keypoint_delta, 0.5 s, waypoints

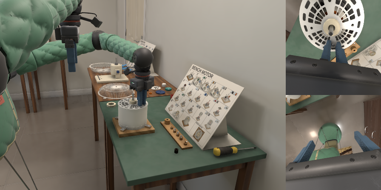R -224 171 733, 0 100 0, 22 0 -98, 110. L 5 401 967, 0 100 0, 70 0 71, 14. Camera 540, 1 35 94, 100 -3 0

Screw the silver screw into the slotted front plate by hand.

R500500500500500500500500500 L500499499479501511522501492
